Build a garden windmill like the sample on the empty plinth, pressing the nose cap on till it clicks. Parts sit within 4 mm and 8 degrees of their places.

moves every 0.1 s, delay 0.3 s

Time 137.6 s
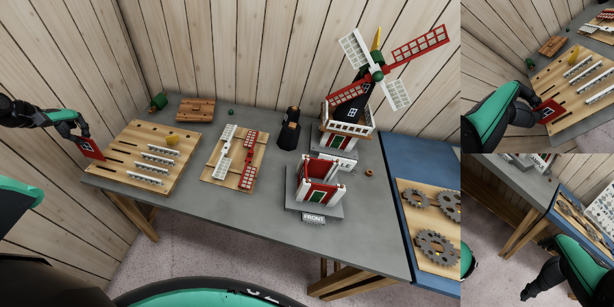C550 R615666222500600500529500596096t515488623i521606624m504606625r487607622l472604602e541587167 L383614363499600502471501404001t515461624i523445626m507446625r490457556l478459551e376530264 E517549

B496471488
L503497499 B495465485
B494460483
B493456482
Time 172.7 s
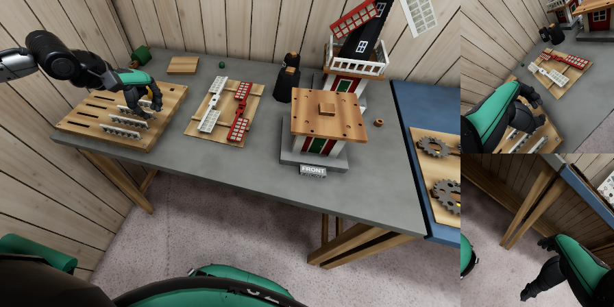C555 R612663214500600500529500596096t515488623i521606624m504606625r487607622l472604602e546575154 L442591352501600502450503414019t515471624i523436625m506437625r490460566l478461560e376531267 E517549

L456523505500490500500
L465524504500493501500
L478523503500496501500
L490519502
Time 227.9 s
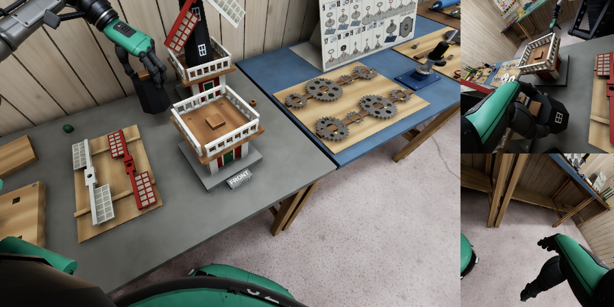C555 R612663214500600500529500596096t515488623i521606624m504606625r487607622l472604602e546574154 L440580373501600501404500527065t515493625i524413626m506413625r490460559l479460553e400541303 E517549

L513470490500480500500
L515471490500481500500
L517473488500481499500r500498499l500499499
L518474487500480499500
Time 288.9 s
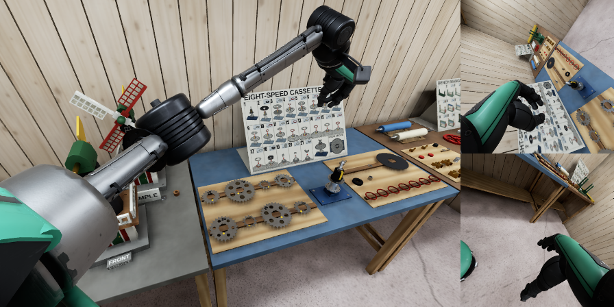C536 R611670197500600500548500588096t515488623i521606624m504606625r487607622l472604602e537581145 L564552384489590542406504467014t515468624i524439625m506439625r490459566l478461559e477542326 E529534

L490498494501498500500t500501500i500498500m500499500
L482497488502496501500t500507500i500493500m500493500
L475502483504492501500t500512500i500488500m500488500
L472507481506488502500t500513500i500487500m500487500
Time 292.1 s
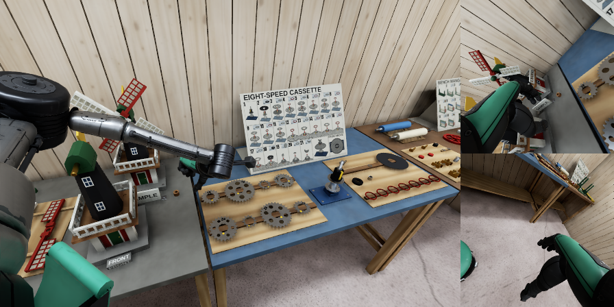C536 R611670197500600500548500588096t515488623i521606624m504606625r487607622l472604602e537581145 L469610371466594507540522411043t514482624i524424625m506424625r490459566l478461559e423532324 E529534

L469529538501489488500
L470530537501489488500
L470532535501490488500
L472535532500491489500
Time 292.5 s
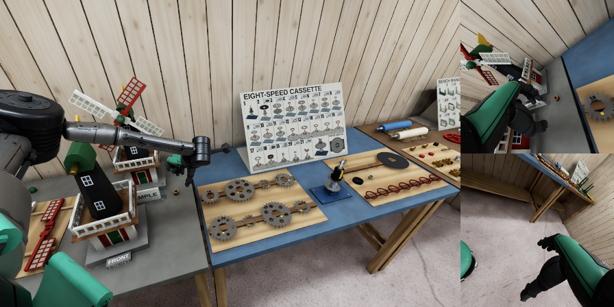C536 R611669197500600500548500588096t515488623i521606624m504606625r487607622l472604602e537580144 L457622387481598502558513419043t514482624i524424625m506424625r490459566l478461559e418538322 E529534

L475536528500493491500e515516505
L483533520501496494500e517515505
L491530512501498497500
L498528504
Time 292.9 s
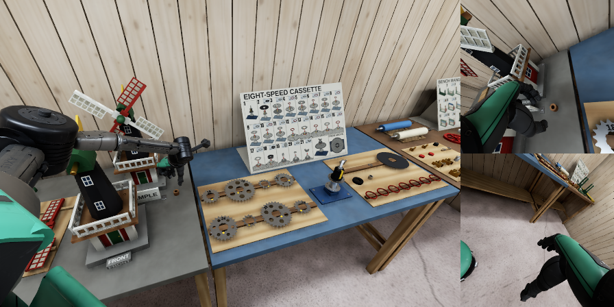C536 R611670197500600500548500588096t515488623i521606624m504606625r487607622l472604602e537580144 L445634400495600500569503428043t514482624i524424625m506424625r490459566l478461559e420545323 E529534

L501526501
L502523500
L502519500
L501510500
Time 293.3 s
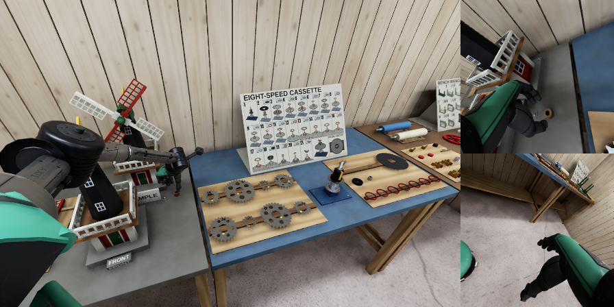C536 R611671197500600500548500588096t515488623i521606624m504606625r487607622l472604602e537581145 L440650406501600500572499431043t514482624i524424625m506424625r490459566l478461559e427553325 E529534

hold
L500500500
hold
L501501500t501496500i500503500m500503500
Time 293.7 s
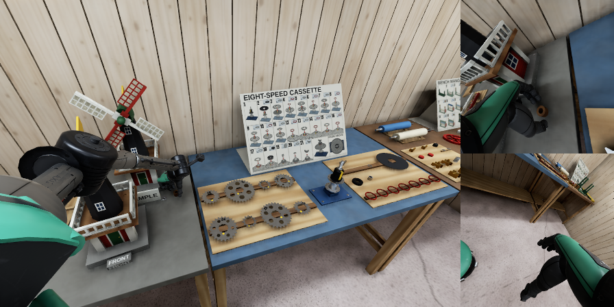C536 R611671197500600500548500588096t515488623i521606624m504606625r487607622l472604602e537581145 L441656406500600500572500431043t514482624i524424625m506424625r490459566l478461559e431558325 E529534

L501504500t501495500i500501500m500501500
L501506500t501490498i500504499m500504499r500500498l501500499
L501505500t500499500i500501500m500501500r500501500l501500500
Lt500495499i500503500m500503500r500500499l501500500
Lt499504501i500500501m500500501r500500501l500500501
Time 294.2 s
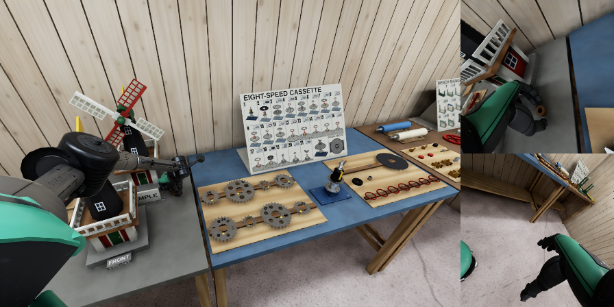C536 R611671197500600500548500588096t515488623i521606624m504606625r487607622l472604602e537581145 L441657406500600500572500431038t515478624i524426625m506426625r490459566l478461559e432558325 E529534

Lt500500501i500502500m500502500
Lt500498501i500505500m500505500
Lt500495500
Lt500494500i500505500m500505500
Lt500495500i500505500m500505500
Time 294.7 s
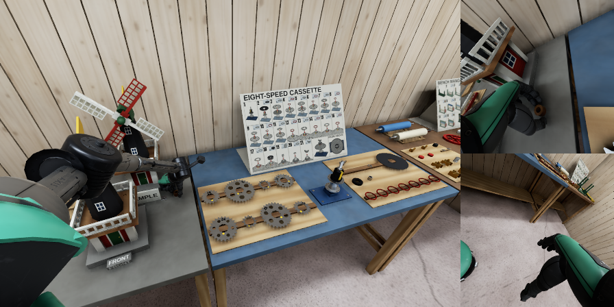C536 R611671197500600500548500588096t515488623i521606624m504606625r487607622l472604602e537581145 L441658406500600500572500431034t515477624i524428625m506428625r490460566l479461559e433560325 E529534

Lt500496500i500505500m500505500
Lt500495500i500505500m500505500
Lt500498500i500501500m501500500
Lt500493498i499502499m500502499r500500499l500500499
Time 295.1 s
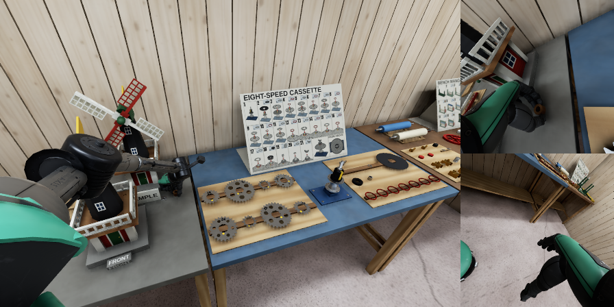C536 R611671197500600500548500588096t515488623i521606624m504606625r487607622l472604602e537581145 L441658406500600500572500431020t515470625i524435625m506435625r490460566l479461560e433560325 E529534

Lt501487496i499505498m500504498r500500497l500500497
L500497500t501485495i499507498m500507497l501500497
L500489500501500500500m500507497r500500497
L500478500502500501500t501486496i499508498m500508497r500500497l501499498
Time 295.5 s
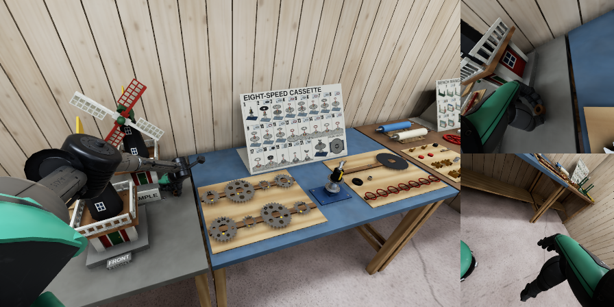C536 R611671197500600500548500588096t515488623i521606624m504606625r487607622l472604602e537581145 L441658406500600500572500431018t515469625i524436626m506436625r490460565l478461559e433559325 E529534

L501466498505501503500l501499498e480475499
L501459495508502506500r500500497l500500498
L502460492512503508500l500500498
L503465490514504510500r500499497l500500498
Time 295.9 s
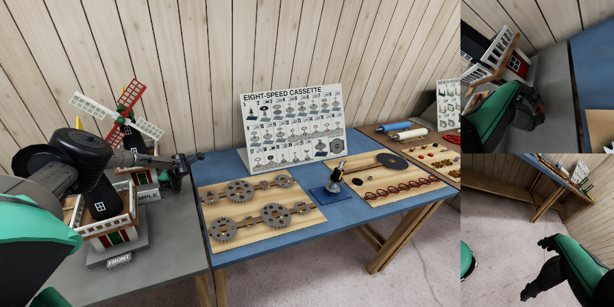C536 R611671197500600500548500588096t515488623i521606624m504606625r487607622l472604602e537581145 L441652406499600503572502431016t515468624i524437625m507437625r490460561l479460556e430556325 E529534

L504469488516504511500e481494491
L505470487516504511500t502486495r500499498l500499498
L505471485516504511500
L506472484516504511500
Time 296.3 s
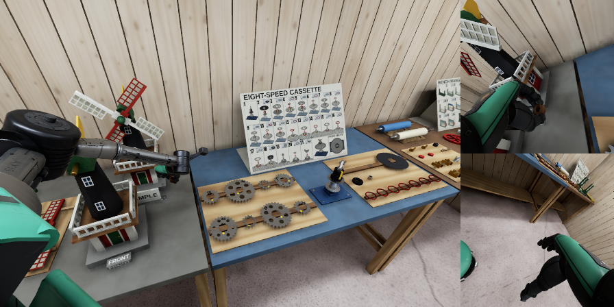C536 R611670197500600500548500588096t515488623i521606624m504606625r487607622l472604602e537581145 L441637404489598518568520430016t515468624i524437625m507437625r490460559l479460553e420547323 E529534

L506474482516504511500r500499499l500499499
L506475482516504511500e493505495
L506475481516504511500
L506476480517504511500
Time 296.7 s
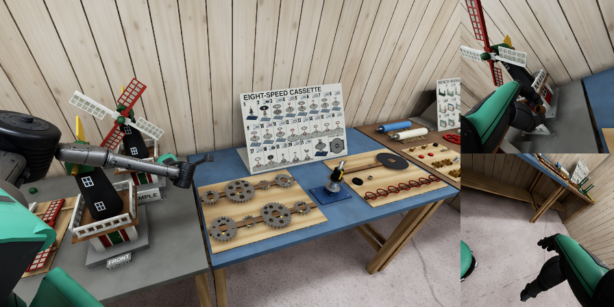C536 R611670197500600500548500588096t515488623i521606624m504606625r487607622l472604602e537581145 L443624398476588540559546434016t515468624i524437625m507437625r490459557l478459552e414545319 E529534

L506475481517504512500e497506497
L505476481516503512500e497507497
L505476482516503511500e496508496
L505476483516504511500e496511495
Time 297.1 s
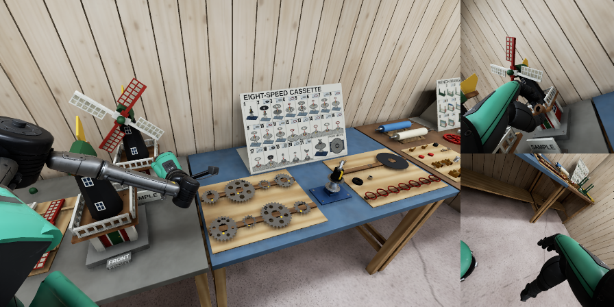C536 R611670197500600500548500588096t515488623i521606624m504606625r487607622l472604602e537581145 L446612390466569564544572446016t516468624i524437625m507437625r490458556l478458551e411547317 E529534

L504477484515504511500e497508496
L504480485514504510500e494511493
L504480487514503510500e489519487
L503479487514503510500e486523482
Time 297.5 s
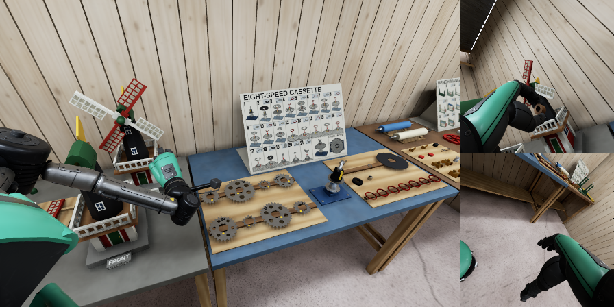C536 R611670197500600500548500588096t515488623i521606624m504606625r487607622l472604602e537581145 L448600383460547579529588462016t516468624i524437625m507437625r490458556l478458551e409550315 E529534

L502477486515503510500e486518482
L502473485516504511500e488512484
L504469484515504511500e489504487
L505463482512503509500e488495489
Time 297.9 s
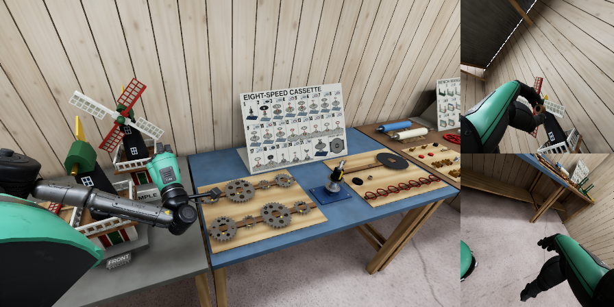C536 R611670197500600500548500588096t515488623i521606624m504606625r487607622l472604602e537581145 L449590378459525588514597479016t516468624i524437625m507437625r490458556l478458551e405556311 E529534

L505460482508502505500e488489491
L504466485504501503500
L503476489
hold
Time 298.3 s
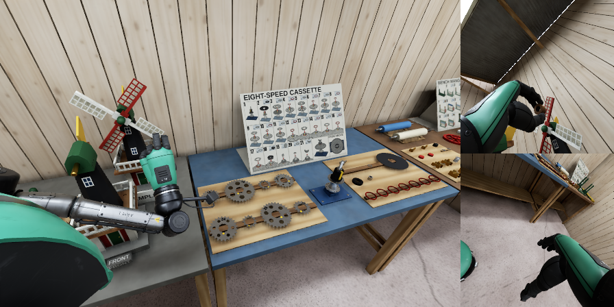C536 R611670197500600500548500588096t515488623i521606624m504606625r487607622l472604602e537581145 L451578371461504592502600496016t516468624i524437625m507437625r490458556l478458551e400558305 E529534

L500497499
L500500501
hold
hold
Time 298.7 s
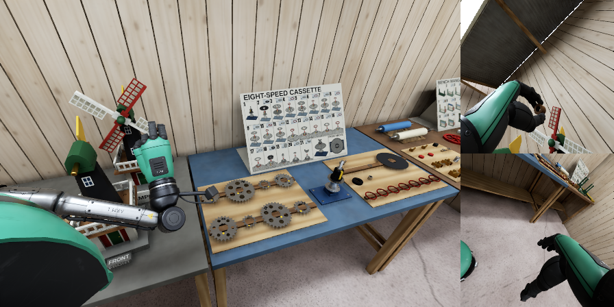C536 R611670197500600500548500588096t515488623i521606624m504606625r487607622l472604602e537581145 L452567367462500593499600499016t516468624i524437625m507437625r490458556l478458551e397554303 E529534

hold
L501500500
hold
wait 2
B499500500
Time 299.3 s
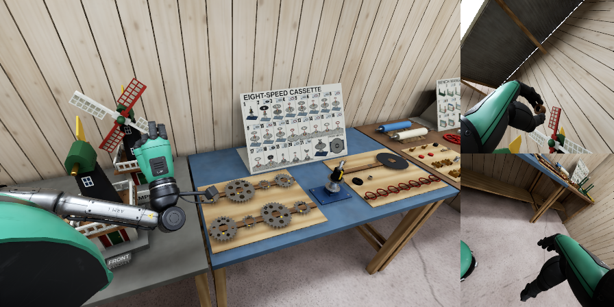C536 R611670197500600500548500588096t515488623i521606624m504606625r487607622l472604602e537581145 L452567367462500593499600500016t516468624i524437625m507437625r490458556l478458551e397554303 E529534

B495502500
L500500499 B488505500
B480509500
B473512500
B467515500
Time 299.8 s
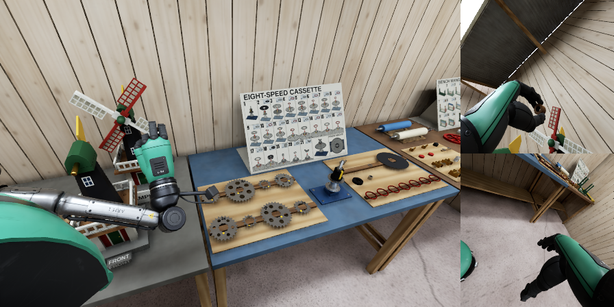C536 R611670197500600500548500588096t515488623i521606624m504606625r487607622l472604602e536581144 L452567367462500593499600500016t516468624i524437625m507437625r490458556l478458551e396554302 E529534

B461517499
Lt502486496i499508497r499499499 B457520499
B453521500
B450522500
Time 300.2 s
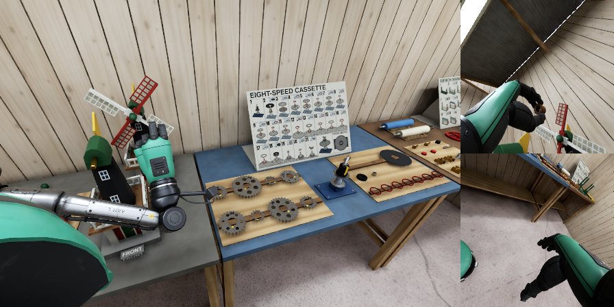C536 R611670197500600500548500588096t515488623i521606624m504606625r487607622l472604602e535581143 L453567367462500593499600500016t516468624i524437625m507437625r490458556l478458551e395554301 E529534

B448523499
B447524499
B447523500
B449522500
